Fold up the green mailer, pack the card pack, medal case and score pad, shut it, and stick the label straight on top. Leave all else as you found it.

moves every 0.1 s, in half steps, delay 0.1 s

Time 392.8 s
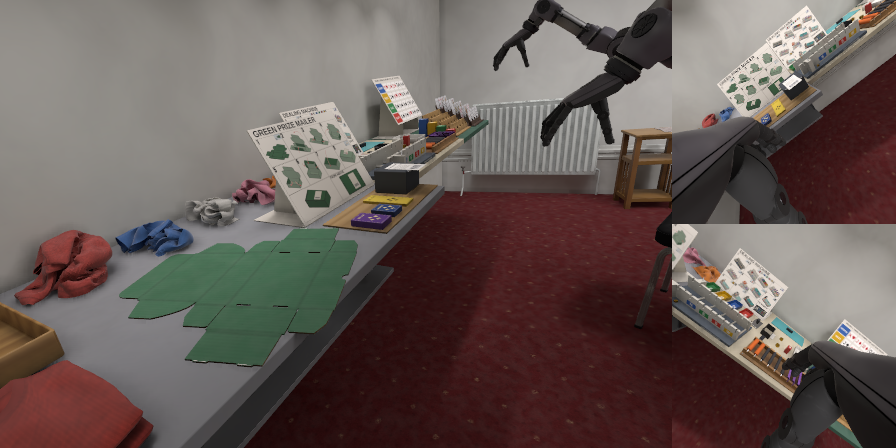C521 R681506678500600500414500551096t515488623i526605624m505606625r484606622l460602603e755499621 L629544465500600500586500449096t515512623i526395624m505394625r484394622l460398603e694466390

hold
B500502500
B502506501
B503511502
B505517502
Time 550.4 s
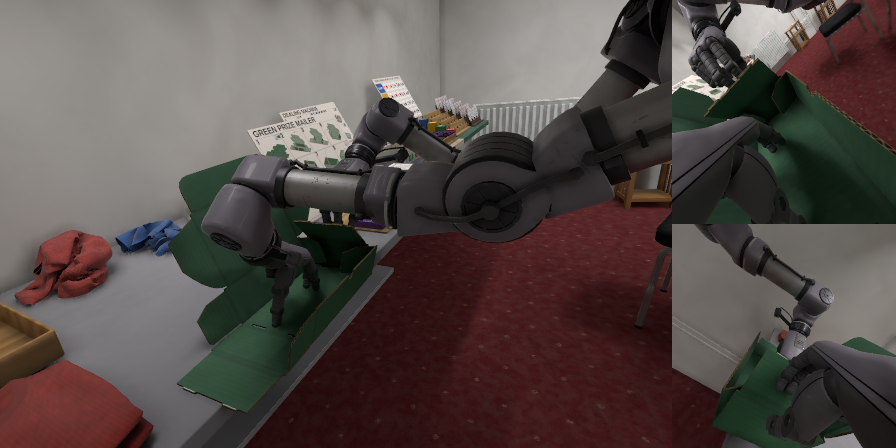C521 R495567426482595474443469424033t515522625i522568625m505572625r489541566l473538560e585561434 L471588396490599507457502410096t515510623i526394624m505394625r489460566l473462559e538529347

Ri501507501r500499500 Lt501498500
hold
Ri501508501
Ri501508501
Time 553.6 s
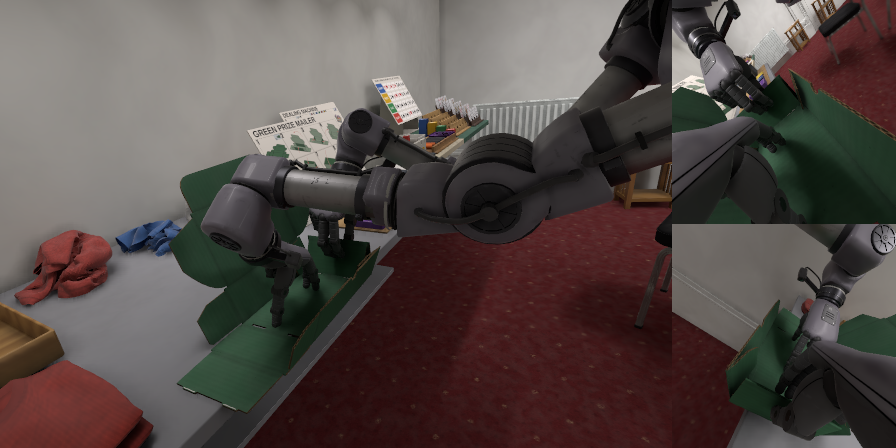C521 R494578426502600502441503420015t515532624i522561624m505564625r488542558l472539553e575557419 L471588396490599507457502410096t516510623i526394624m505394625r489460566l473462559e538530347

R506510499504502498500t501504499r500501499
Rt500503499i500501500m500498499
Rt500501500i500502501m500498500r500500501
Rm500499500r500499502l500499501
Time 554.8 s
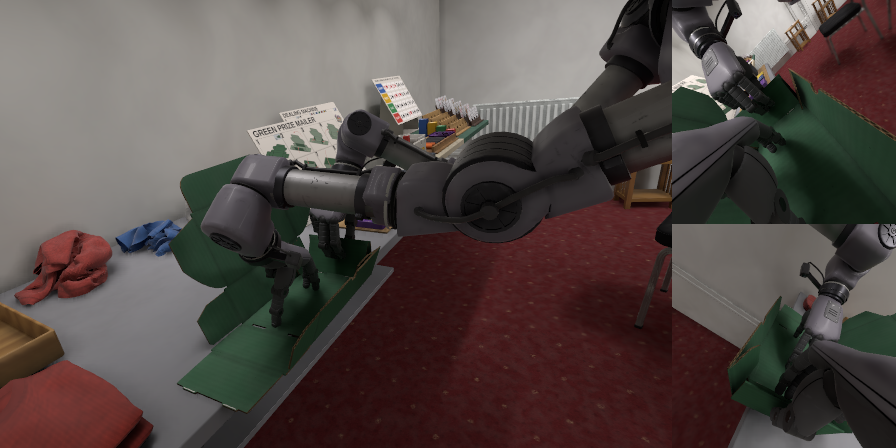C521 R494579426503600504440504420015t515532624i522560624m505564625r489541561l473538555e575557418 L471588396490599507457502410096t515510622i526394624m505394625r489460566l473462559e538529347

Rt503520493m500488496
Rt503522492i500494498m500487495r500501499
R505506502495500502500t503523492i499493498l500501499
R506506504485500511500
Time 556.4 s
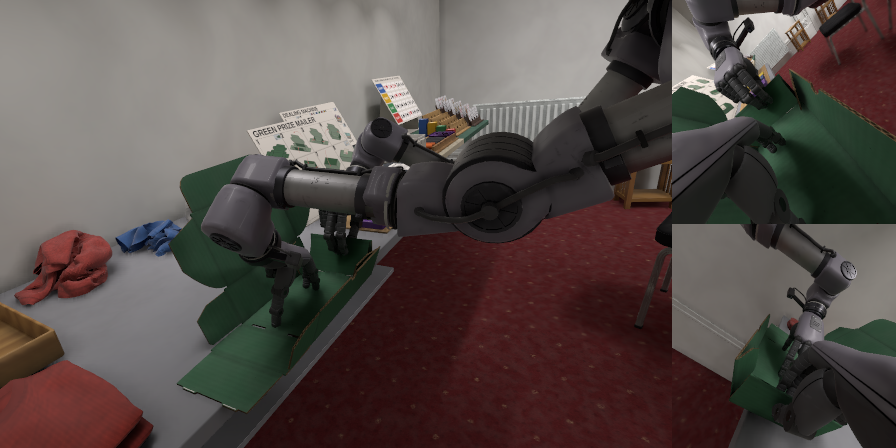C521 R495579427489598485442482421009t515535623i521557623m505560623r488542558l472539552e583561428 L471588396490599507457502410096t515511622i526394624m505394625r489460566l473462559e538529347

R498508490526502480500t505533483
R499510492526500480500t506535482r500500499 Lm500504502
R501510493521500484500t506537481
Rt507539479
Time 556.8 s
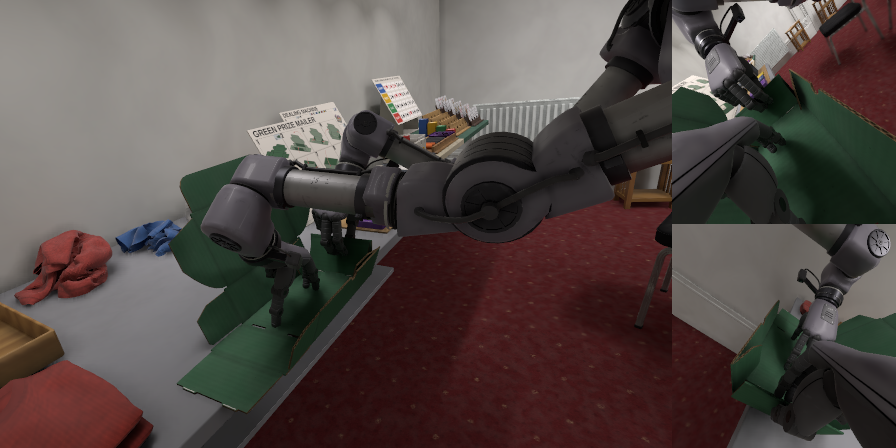C521 R495579427501600502441502419010t514532624i521554622m505559622r488542557l472540552e576557419 L471588396490599507457502410096t515510622i526394624m505394626r489460566l473462559e538529347

R504508498504502494500t507541478 Lm500504501
Rt507542477m500485494l500500499
hold
hold
hold
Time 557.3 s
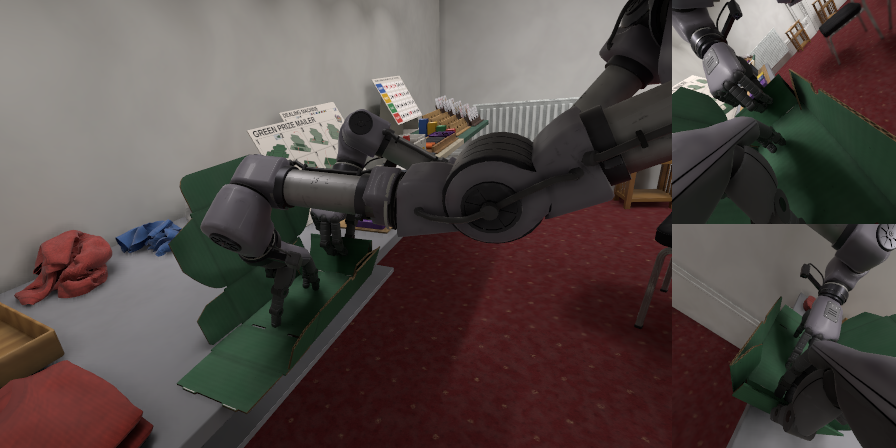C521 R495579427502600503441504420010t514532624i521554622m505559622r488543556l472540551e576557419 L471588396490599507457502410096t515511622i526394624m505394625r489460566l473462559e538529347

hold
Lm500503501
hold
hold
hold
Rt507542476i499490496m500485495r500501499
hold
hold
hold
hold
hold
hold
hold
hold
hold
Rt507543475m500486495
hold
hold
hold
hold
Lm500503502
hold
Rt508543475m500487496
hold
hold
hold
hold
Lm500503501
hold
hold
hold
hold
Lm500502501
hold
Rt508544474m500488497
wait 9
R504502498500500500500
hold
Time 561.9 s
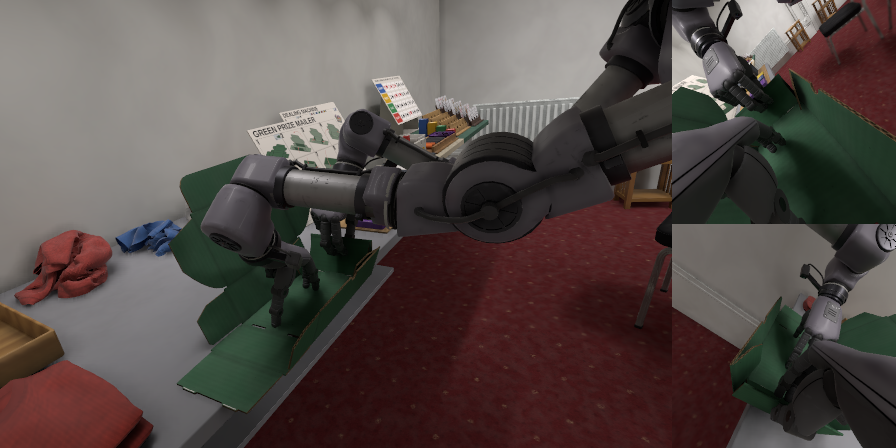C521 R495579427501600503441503419010t515533624i521555623m505560623r488543556l472540551e576557419 L471588396490599507457502410096t515510622i526394624m505394625r489460566l473462559e538529347

hold
hold
hold
R504502498500500500500
hold
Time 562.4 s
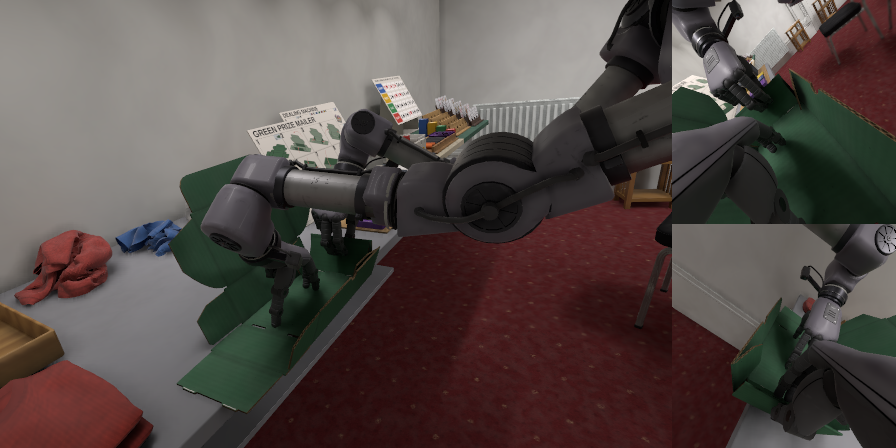C521 R495579427499600502441502419009t515533624i521555623m505560623r488543556l472540551e577558419 L471588396490599507457502410096t515510622i526394624m505394625r489460566l473462559e538529347

Lt501498501
R501502497
Rt505531486i500493497m500492498
Rt501508498i500498500m500498500
Rt500499500i500501500m500501500
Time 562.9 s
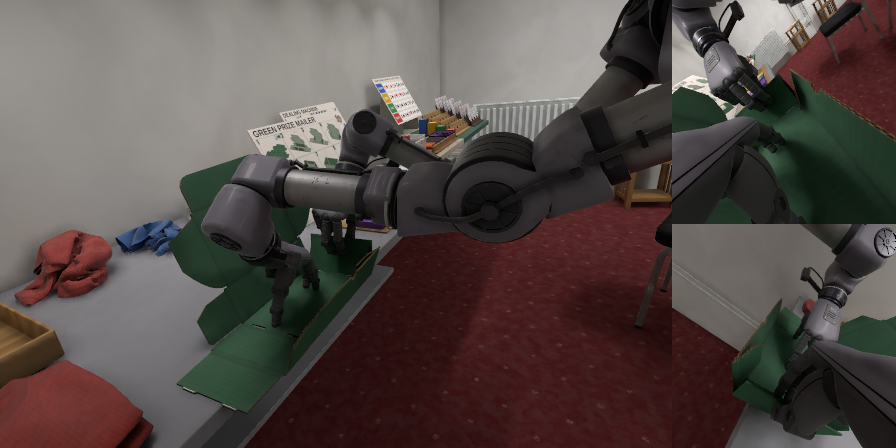C521 R495579427499600502442501419011t515532624i521556623m505559623r488543556l472540551e577558420 L471588396490599507457502410096t515510623i526394624m505394625r489460566l473462559e538529347

hold
Rt500500499i500501500m500502500 Lt501497501
Ri500502500m500502500 Lt501498500
Rt500498499i500504500m500504500
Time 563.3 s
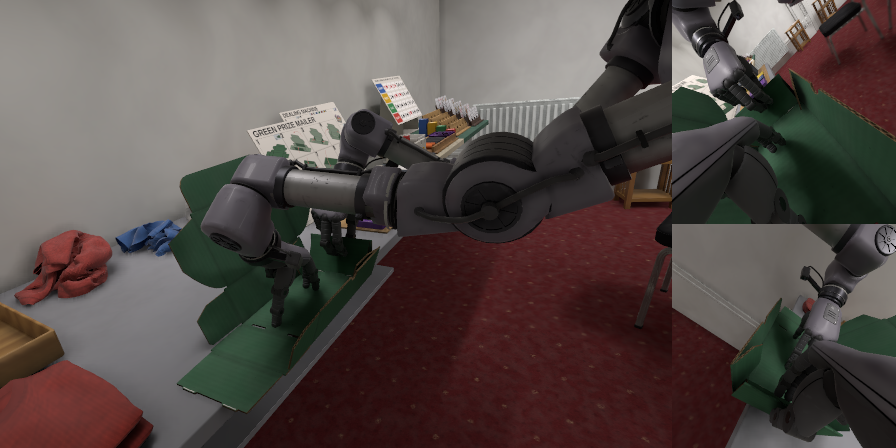C521 R495579427500600503441502419015t514529624i521557623m505561623r488543556l472540551e577558419 L471588396490599507457502410096t515510623i526394624m505394625r489460566l473462559e538529347

Rt501493500i501511501m500509501r500498504l500499503
Rt501489500i501515502m500512502r500497506l501498505 Lt501497501m500502501
Rt500489501i501515502m500514502r500497507l501498506
Rt500490500i501514501m500513501r500499506l500499505 Lm500503501
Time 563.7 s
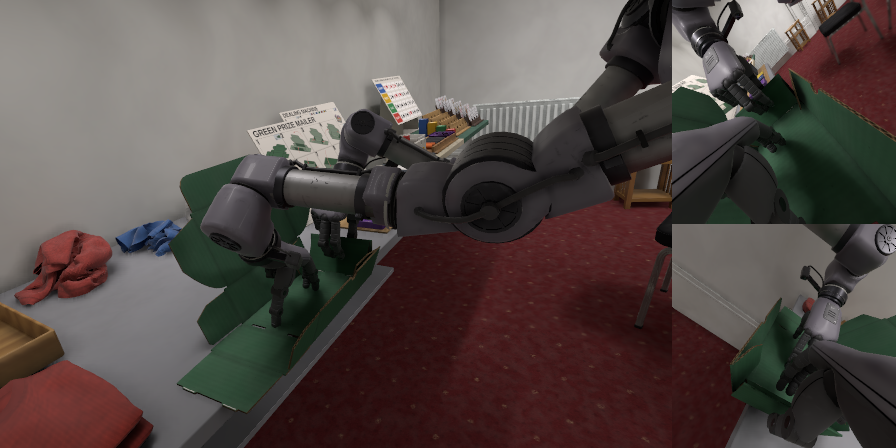C521 R495579427500600503441502419042t515518624i523574625m505576625r489540562l473538556e576558419 L471588396490599506457502410096t515510623i526394624m505393625r489460566l473462559e538529347

Rt500490500i501512500m500513500r500500504l500500504
Rt500492500i501509500m500509500
Ri500504500m500504500r500500501
Rm500500501r500500501
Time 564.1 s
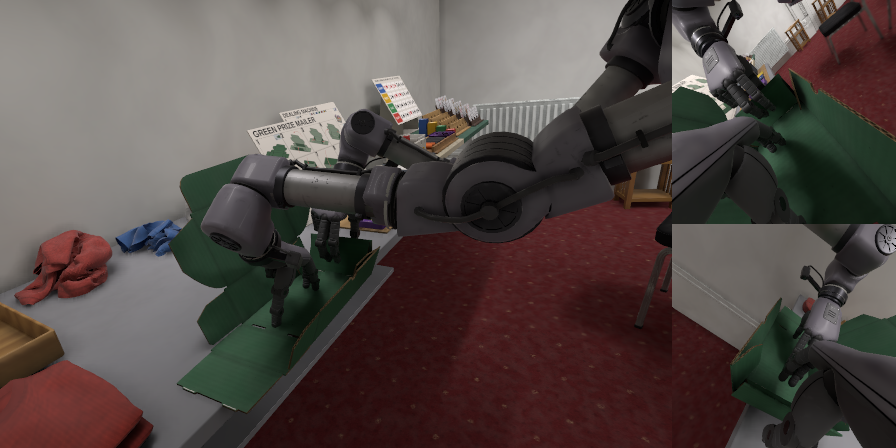C521 R495579427500600503441502419061t515509624i524584625m505586625r489540566l473538559e576558419 L471588396490599506457502410096t515510623i526394624m505393625r489460566l473462559e538529347

Rm500498500
R504502498497500499500
R502500495493502499500
R501498493487504506500 Lt502498500
R503496492480502513500
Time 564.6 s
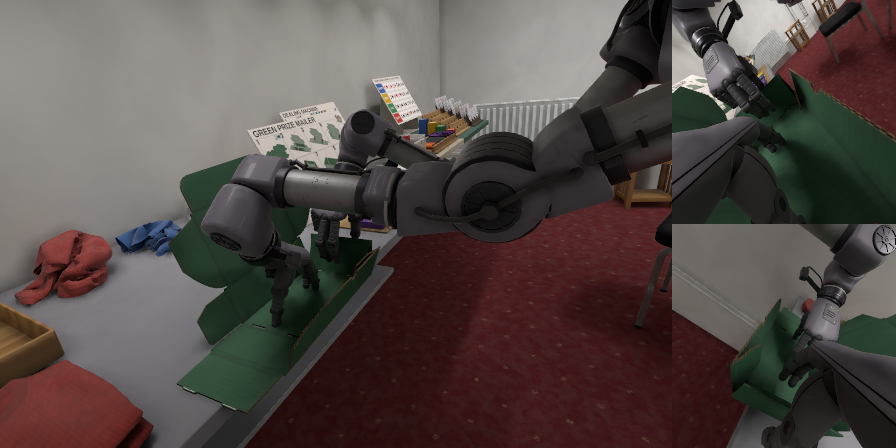C521 R494578426499600498440498420060t515509624i524584625m505585625r489540566l473538559e577558421 L471588396490599506457502410096t515510623i526394624m505393625r489460566l473462559e538529347

R505496496477500517500
R507492501477500517500 Lt501498501m500504501
R507488501477500517500
R508486503480500513500
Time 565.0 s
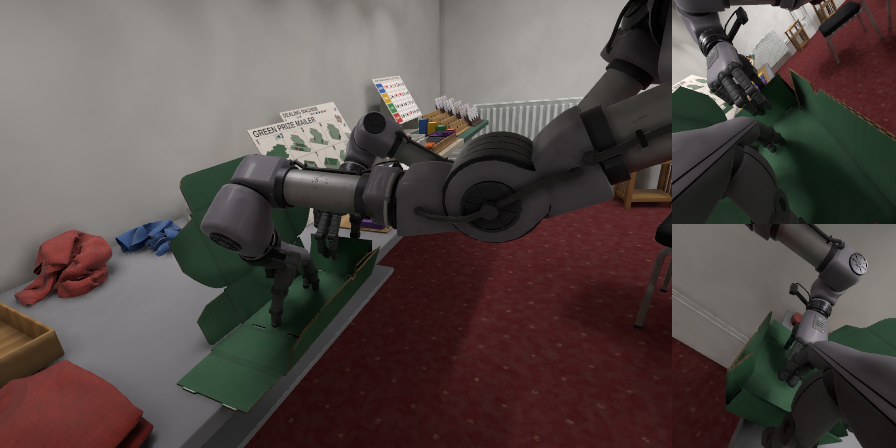C521 R494577425488598484441480422060t515509624i524584625m505585625r489540566l473538559e584562428 L471588396490599506457501410096t515510623i526394624m505393625r489460566l473462559e538529347

R506486504483500512500
R507484506486500508500
R513482514490500507500
R521478528489500509500 Li500502501m500503502
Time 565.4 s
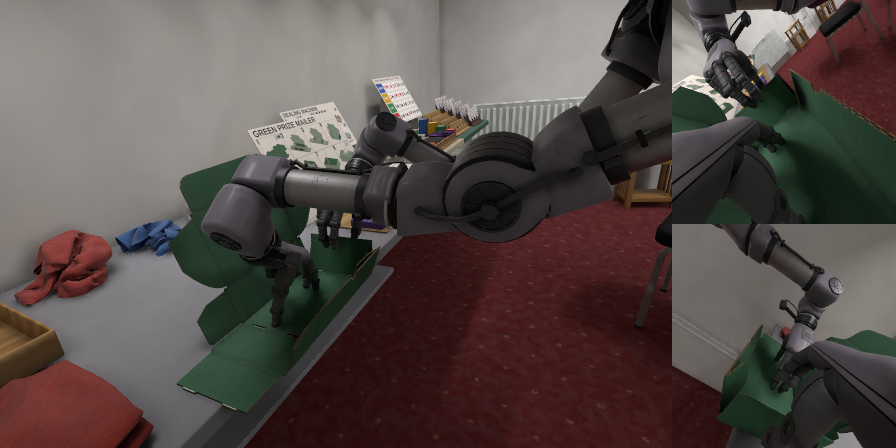C521 R495572426480594473444466425060t515509624i524584625m505585625r489540566l473538559e588563435 L471588396490599506457501410096t515510623i526394624m505394625r489460566l473462559e538529347

R529478540487500510500 Lt501498500i500500501
R531480545486500508500 Li500501501
R529478544486500508500
R525470537488504508500 Lt501497501
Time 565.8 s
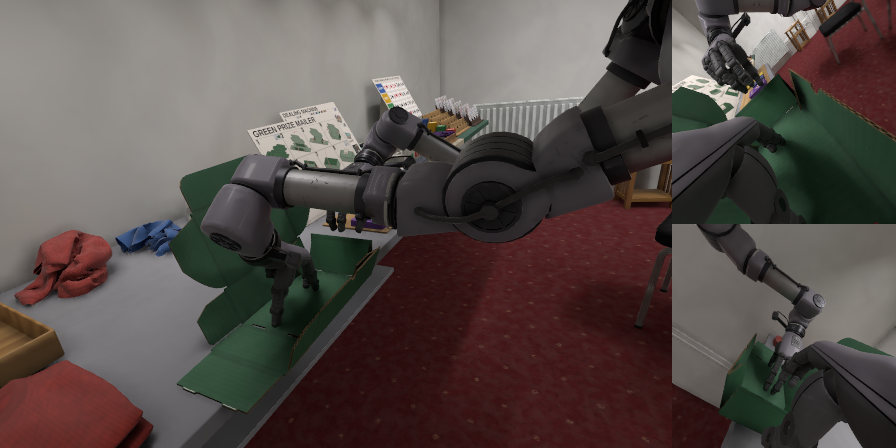C521 R500568434474590465446457428060t515509624i524584625m505585625r489540566l473538559e597562449 L471588396490599507457502410096t515510623i526394624m505393625r489460566l473462559e538529347

R523464531488508508500
R522458525490510507500 Lm500504501
R520462520492508506500
R511478510495504504500
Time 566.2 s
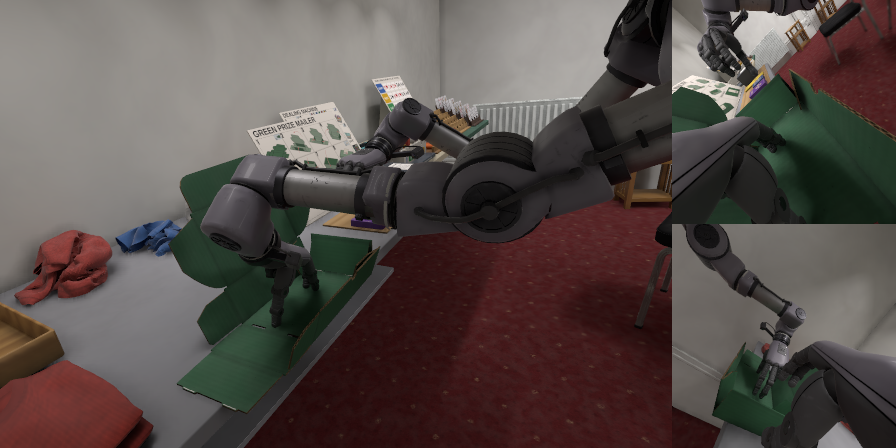C521 R504559440467586460445449434060t515509624i524584625m505585625r489540566l473538559e605560460 L471588396490599507457502410096t515510623i526395624m505394625r489460566l473462559e538529347

Lt501497501
R504502498
R504502498 Lt501498500i500499499m500503501
Li500499500
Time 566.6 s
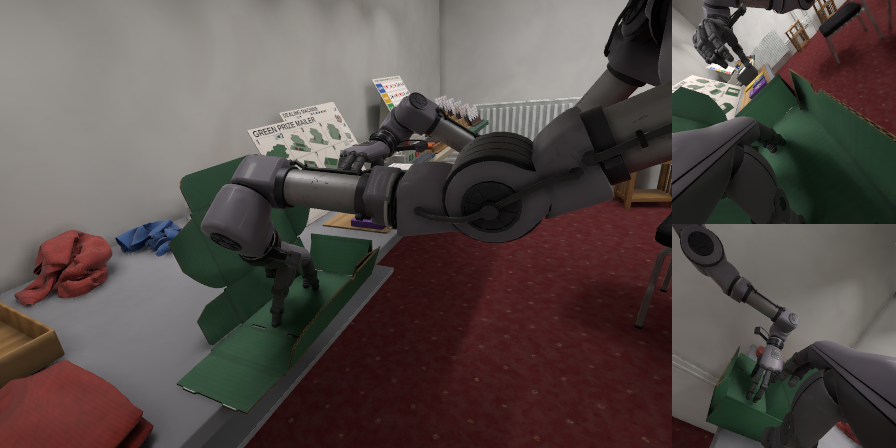C521 R504557441466585459445447436060t515509624i524584625m505585625r489540566l473538559e606559461 L471588396490599507457502410096t515510623i526395624m505394625r489460566l473462559e538529347

hold
Lt501497501
hold
Li500501500
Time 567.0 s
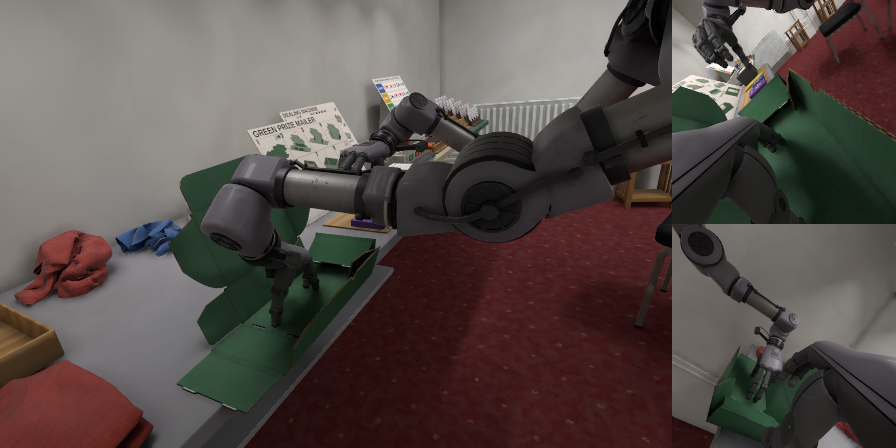C521 R504557441466585459445447436060t515509624i524584625m505585625r489540566l473538559e605559461 L471588396490599506457502410096t515510623i526394624m505393625r489460566l473462559e538529347

hold
hold
hold
Li500502501m500503502
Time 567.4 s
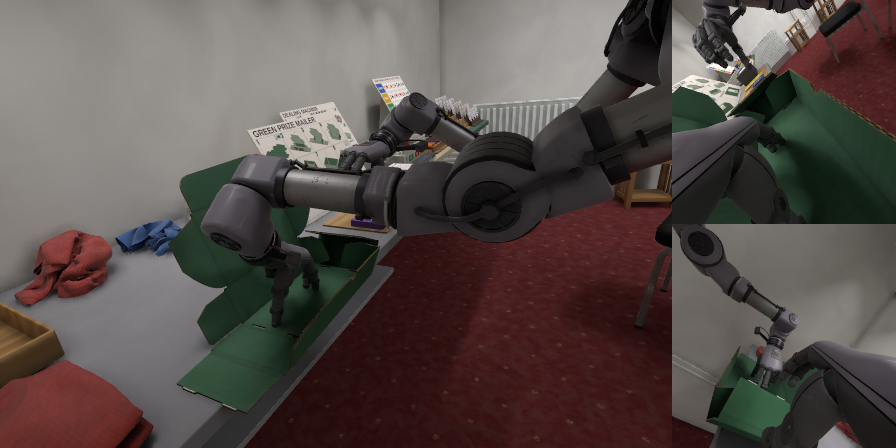C521 R504557441466585459445447436060t515509624i524584625m505585625r489540566l473538559e605559461 L471588396490599506457502410096t515510623i526394624m505394625r489460566l473462559e538529347

Li500501500
hold
hold
Lt501498500
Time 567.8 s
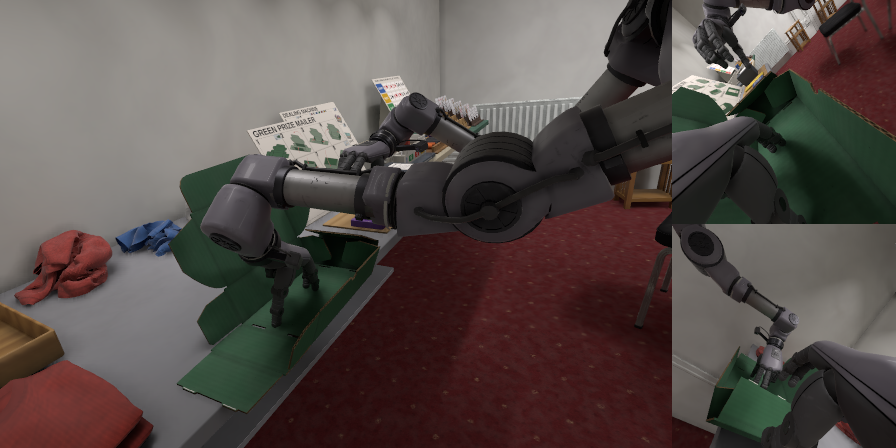C521 R504557441466585459445447436060t515509624i524584625m505585625r489540566l473538559e605559461 L471588396490599507457502410096t515510623i526395624m505394626r489460566l473462559e538529347

Li500500501
Li500499500m500504501
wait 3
Li500501501
Li500500501
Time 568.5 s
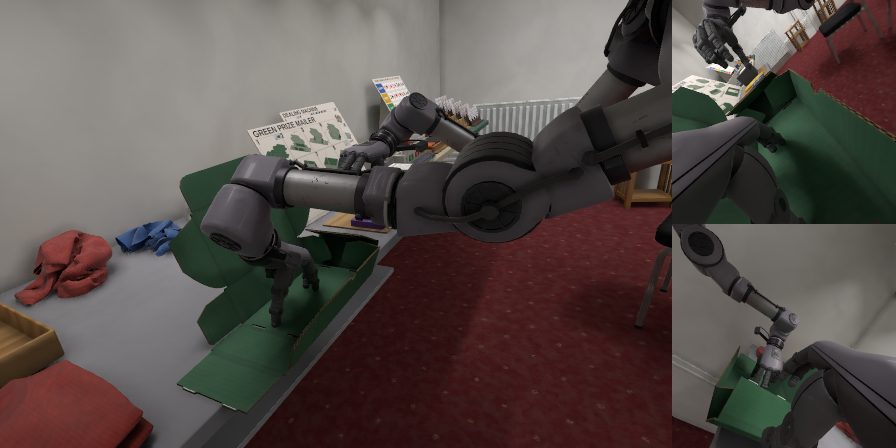C521 R504557441466585459445447436060t515509624i524584625m505585625r489540566l473538559e605559461 L471588396490599507457502410096t515510623i526395624m505393625r489460566l473462559e537529347

hold
hold
Li500499500
hold
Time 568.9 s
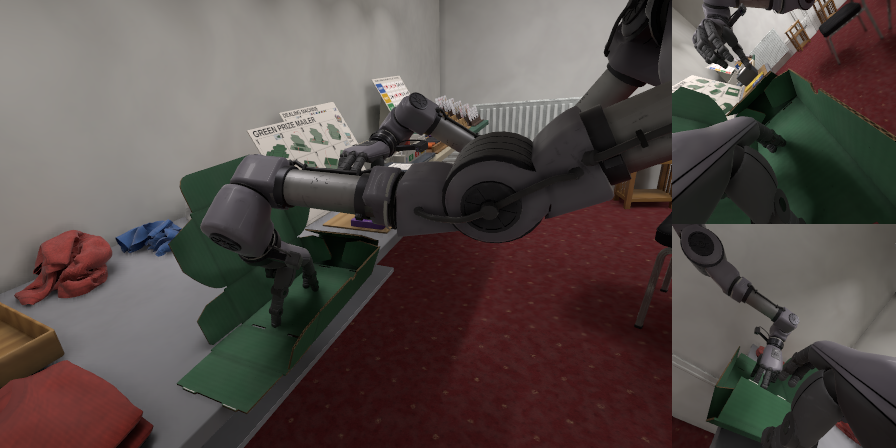C521 R504557441466585459445447436060t515509624i524584625m505585625r489540566l473538559e605559461 L471588396490599507457502410096t515510622i526395625m505393625r489460566l473462559e537529347

hold
Li500499500
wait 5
Li500498500
hold
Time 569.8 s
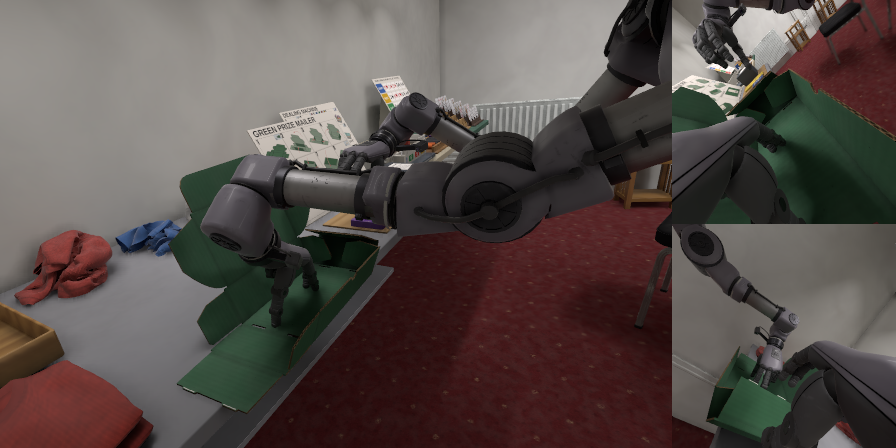C521 R504557441466585459445447436060t515509624i524584625m505585625r489540566l473538559e605559461 L471588396490599507457502410096t515510622i526394624m505393625r489460566l473462559e537529347

hold
hold
Li500500501m500505502
hold
hold
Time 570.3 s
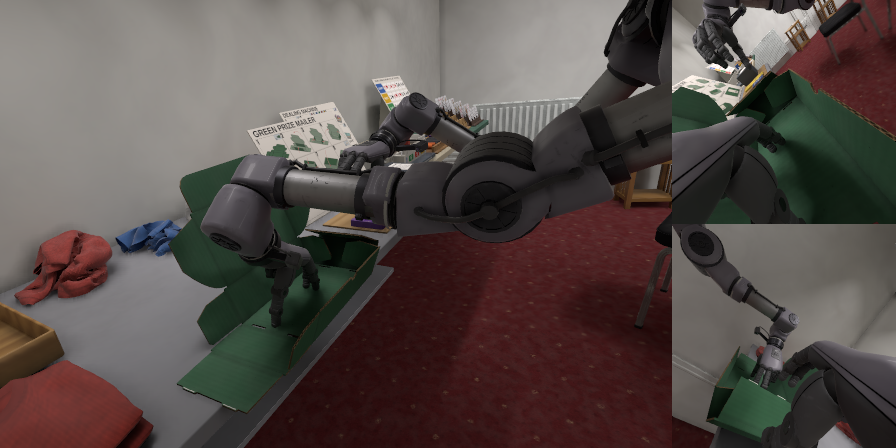C521 R504557441466585459445447436060t515509624i524584625m505585625r489540566l473538559e605559461 L471588396490599507457502410096t515510622i526393624m505393625r489460566l473462559e537529347

Lm500505501
hold
hold
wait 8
R508504533502502495500t500503500i500497500m500498500
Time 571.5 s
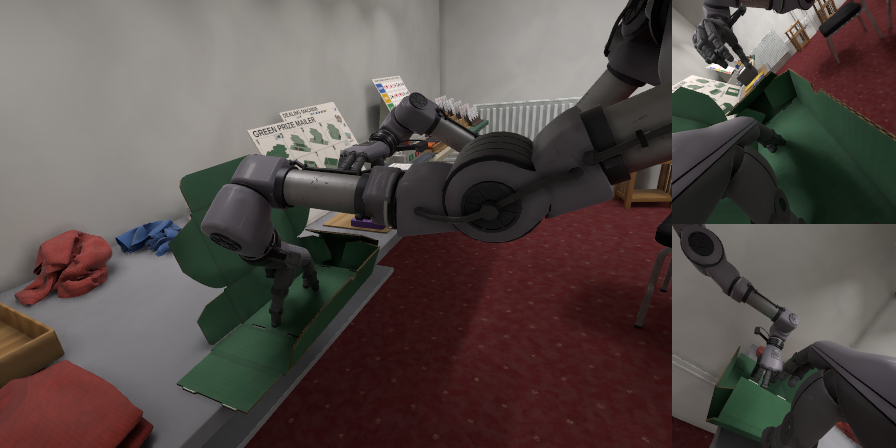C521 R504557441466585459445447436060t515509624i524584625m505585625r489540566l473538559e605559461 L471588396490599507457502410096t515511622i526395624m505394625r489460566l473462559e538529347

R511508568506504489500t500507500i499494500m500494500
R505518585512506484500t500510500i499491500m500491500
R497530582514506478500t500510500i500495500m500490500
R491536578515506476500t500504500i500495500m500495500
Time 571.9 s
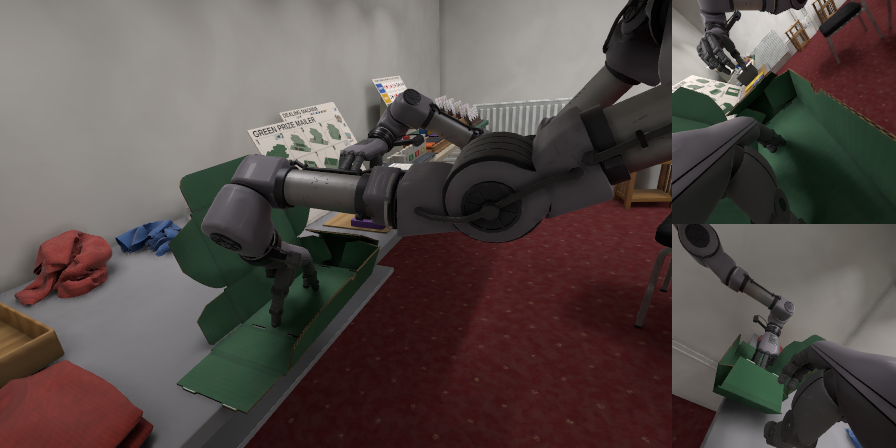C521 R505561457474591467437458434043t515518624i523576625m505576625r489540566l473538559e604553468 L471588396490599507457502410096t515511622i526395625m505394625r489460566l473462559e538529347

R491536578517508475500t500503500i500496500m500496500
R493538578517508475500i500498500m500499500 Lm500505502
R495536572516508477500t501513498i500494499m500493499r500500498l500500498 Li500498499
R497524547512504484500t500501500i500499500m500499500r500499500l500499500
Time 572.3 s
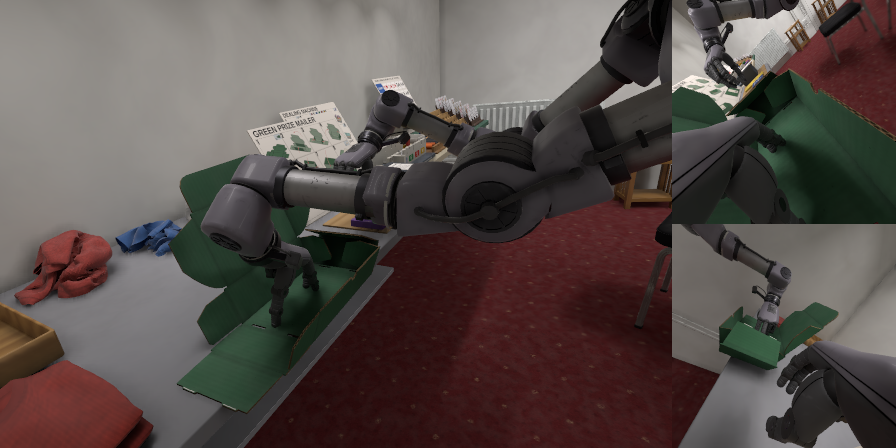C521 R503569474489597478428477435034t515523624i523572625m505571625r489540566l473538559e594548468 L471588396490599507457502410096t515510622i526395625m505394625r489460566l473462559e538529347

Rt501506499i500496499m500497499r500500499
Rt500495501i500502501m500503501r500500501l500500501
hold
R504502498
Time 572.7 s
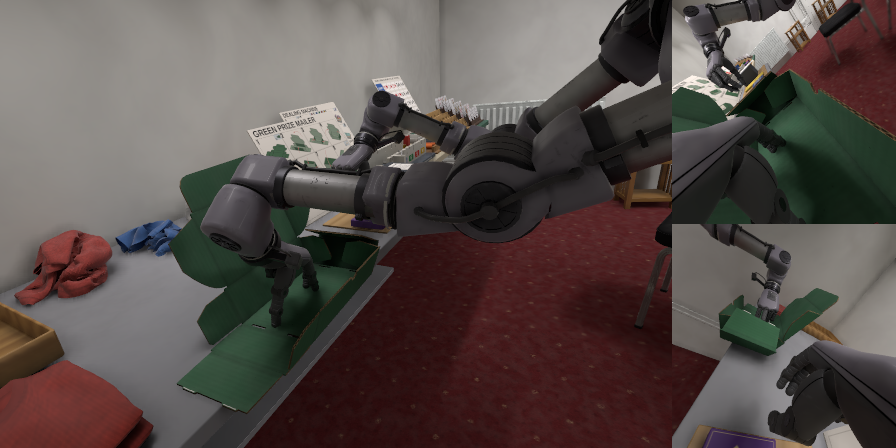C521 R503570477492598481427481434033t515524624i523572626m505571625r489540566l473537559e592547468 L471588396490599507457502410096t515511622i526396625m505394625r489460566l473462559e537529347

Rt513511501i501512500m500491502r500498493l500499495 Li500497499
Rt515528494i502519500m500483493
Rt513539483i502519500m500483493r500498494 Li500497499
Rt505540476i502519498m500483491
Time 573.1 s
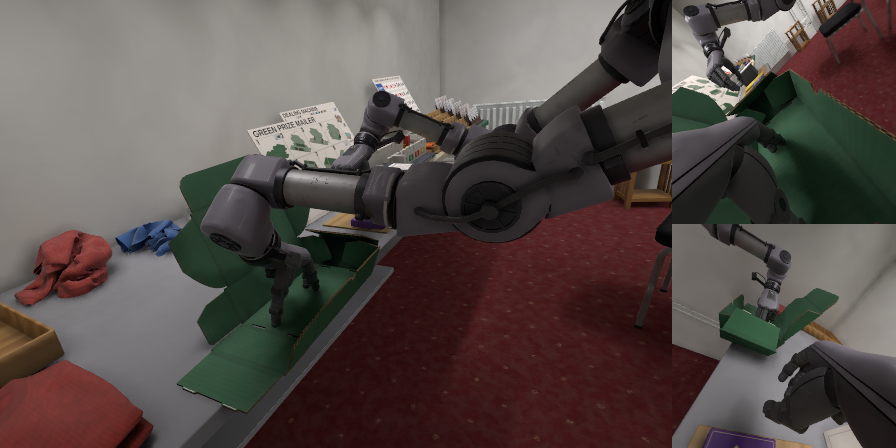C521 R503570477492598481427481434010t529548619i524589626m505556621r489538559l473537555e592547468 L471588396490599507457502410096t515510622i526393624m505394625r489460566l473462559e537529347

Rt502534471i502519496m500485490 Li500501500
Rt500521479i502519495m500486489
Rt500511487i502518493m500487488
Ri502517492m500488487
